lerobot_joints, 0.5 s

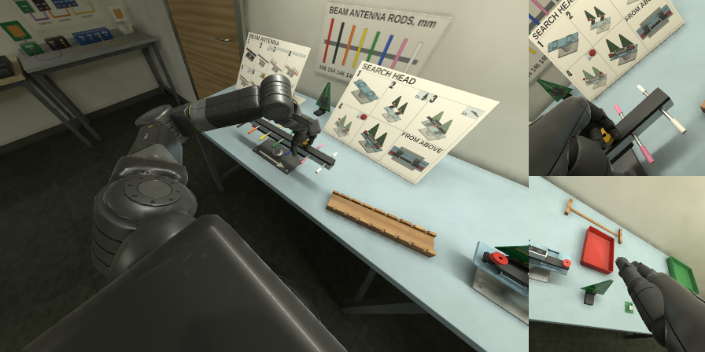R joints 82 100 -41 122 -96 101 -140, 297 -481 322, -8 -7 -99, 92 -39 -5, 30, tips 56 104 75, 27 143 97, 4 153 102, -18 144 97, -40 123 85. L joints 55 66 -45 126 59 -80 43, 437 266 149, 0 0 -100, -99 14 0, 27, tips 15 -15 124, 15 -71 125, 7 -43 74, -10 -40 66, -21 -39 59. Torso joints 297. Base. Head 45 50. Camera 63 52 541, 42 45 -79, 70 -71 -3
{"right_j1.pos": 82.0, "right_j2.pos": 99.8, "right_j3.pos": -41.1, "right_j4.pos": 121.5, "right_j5.pos": -95.6, "right_j6.pos": 100.8, "right_j7.pos": -140.5, "right_grip.pos": 31, "right_thumb_x.pos": 55.6, "right_thumb_y.pos": 103.9, "right_thumb_z.pos": 74.6, "right_index_x.pos": 26.6, "right_index_y.pos": 143.5, "right_index_z.pos": 97.2, "right_middle_x.pos": 4.3, "right_middle_y.pos": 153.4, "right_middle_z.pos": 102.2, "right_ring_x.pos": -17.7, "right_ring_y.pos": 144.4, "right_ring_z.pos": 97.3, "right_little_x.pos": -39.7, "right_little_y.pos": 123.0, "right_little_z.pos": 85.0, "left_j1.pos": 55.2, "left_j2.pos": 66.1, "left_j3.pos": -45.0, "left_j4.pos": 125.6, "left_j5.pos": 58.6, "left_j6.pos": -79.7, "left_j7.pos": 43.5, "left_grip.pos": 29, "left_thumb_x.pos": 15.2, "left_thumb_y.pos": -14.8, "left_thumb_z.pos": 124.4, "left_index_x.pos": 15.1, "left_index_y.pos": -71.2, "left_index_z.pos": 124.8, "left_middle_x.pos": 6.6, "left_middle_y.pos": -43.3, "left_middle_z.pos": 74.4, "left_ring_x.pos": -10.0, "left_ring_y.pos": -40.5, "left_ring_z.pos": 65.8, "left_little_x.pos": -21.4, "left_little_y.pos": -38.9, "left_little_z.pos": 59.5, "t1.pos": 296.8, "forward.pos": 0.0, "left.pos": 0.0, "turn_left.pos": 0.0, "pan.pos": 44.7, "tilt.pos": 50.4}

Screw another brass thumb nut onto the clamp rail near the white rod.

{"right_j1.pos": 82.0, "right_j2.pos": 99.7, "right_j3.pos": -41.1, "right_j4.pos": 121.5, "right_j5.pos": -95.7, "right_j6.pos": 100.8, "right_j7.pos": -140.5, "right_grip.pos": 31, "right_thumb_x.pos": 56.0, "right_thumb_y.pos": 103.6, "right_thumb_z.pos": 74.5, "right_index_x.pos": 26.6, "right_index_y.pos": 143.4, "right_index_z.pos": 97.2, "right_middle_x.pos": 4.3, "right_middle_y.pos": 153.4, "right_middle_z.pos": 102.3, "right_ring_x.pos": -17.6, "right_ring_y.pos": 144.4, "right_ring_z.pos": 97.4, "right_little_x.pos": -39.9, "right_little_y.pos": 123.3, "right_little_z.pos": 84.7, "left_j1.pos": 53.2, "left_j2.pos": 70.8, "left_j3.pos": -43.6, "left_j4.pos": 126.3, "left_j5.pos": 60.8, "left_j6.pos": -76.5, "left_j7.pos": 42.1, "left_grip.pos": 33, "left_thumb_x.pos": 14.7, "left_thumb_y.pos": -14.7, "left_thumb_z.pos": 123.8, "left_index_x.pos": 15.3, "left_index_y.pos": -79.3, "left_index_z.pos": 125.9, "left_middle_x.pos": 6.6, "left_middle_y.pos": -43.3, "left_middle_z.pos": 74.5, "left_ring_x.pos": -10.1, "left_ring_y.pos": -40.5, "left_ring_z.pos": 65.3, "left_little_x.pos": -21.0, "left_little_y.pos": -39.0, "left_little_z.pos": 59.4, "t1.pos": 296.8, "forward.pos": -0.1, "left.pos": 0.1, "turn_left.pos": 0.0, "pan.pos": 44.7, "tilt.pos": 50.4}
